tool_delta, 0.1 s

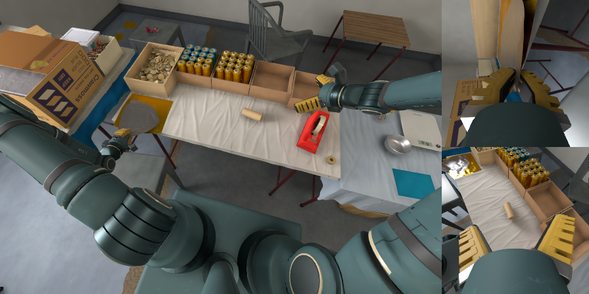R 285 459 443, -54 57 63, 64 -22 74, 87. L -432 719 446, 9 38 92, -3 93 -37, 0. Camera 743, 0 89 47, 100 0 0

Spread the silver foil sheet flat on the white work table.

L500500500500500500500
